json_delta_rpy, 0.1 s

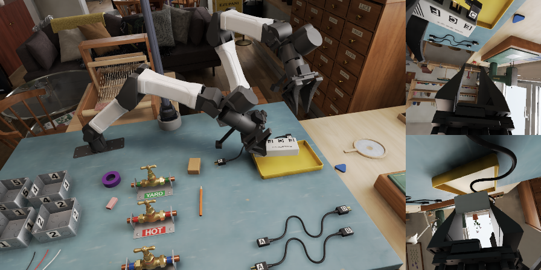R 339 275 854, 18 75 -63, -97 26 3, 56. L 335 397 970, 75 1 -66, 0 100 2, 33. Camera 906 -16 1432, -76 13 -63, 23 97 -8

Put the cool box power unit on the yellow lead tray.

{"right": {"position": {"x": -0.5, "y": 10.0, "z": -9.0}, "rotation": {"roll": 0.0, "pitch": -0.4, "yaw": 0.7}, "grip": 0.61}, "left": {"position": {"x": -3.8, "y": 8.9, "z": 1.1}, "rotation": {"roll": -0.2, "pitch": 0.1, "yaw": 4.1}}}
